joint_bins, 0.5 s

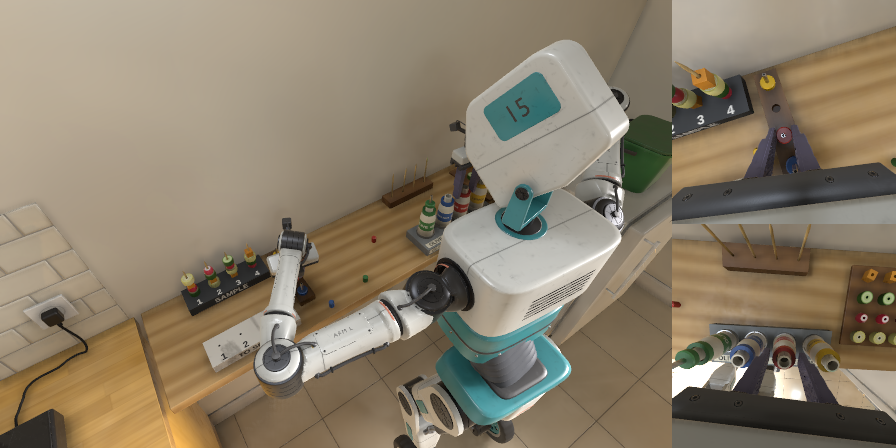R joints 127 42 -115 112 -64 82 -119, 403 -180 102, 0 0 -100, 3 -100 0, 52. L joints 105 94 -105 123 -101 71 -152, 415 417 9, 37 -2 -93, -6 -100 0, 28. Torso joints 360. Base. Camera -282 566 921, 65 -28 -71, -43 -90 -4

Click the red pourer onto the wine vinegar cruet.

145 153 131 124 131 148 85 103 140 114 147 139 146 154 138 0 128 128 128 128
